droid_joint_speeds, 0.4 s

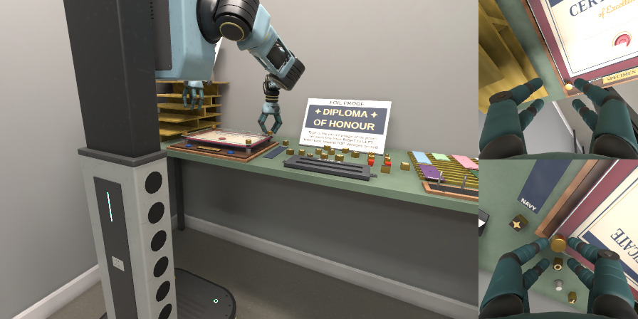R joints 61 17 -63 57 -122 83 83, 595 -135 871, 6 6 -100, -64 77 0, 27, tips 18 -21 131, 19 21 131, -19 22 131, -19 -22 131. L joints 82 48 -88 116 -97 96 -45, 407 176 979, -4 12 -99, -40 -91 -9, 44, tips 18 31 131, 19 -30 131, -19 -31 131, -19 30 131. Torso joints 750. Base. Camera -515 -559 1074, 85 45 -29, 47 -88 2

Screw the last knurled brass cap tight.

[0.02, -0.04, 0.00, -0.06, 0.00, -0.01, -0.02, 0.96, 0.000, 0.024, -0.007, 0.000, -0.034, -0.011, 0.000, -0.033, -0.011, 0.000, 0.033, -0.011, 0.00, 0.00, 0.00, 0.00, 0.00, 0.00, 0.00, 0.60, 0.000, 0.000, 0.000, 0.000, 0.000, 0.000, 0.000, 0.000, 0.000, 0.000, 0.000, 0.000, 0.000, 0.000, 0.000, 0.000]
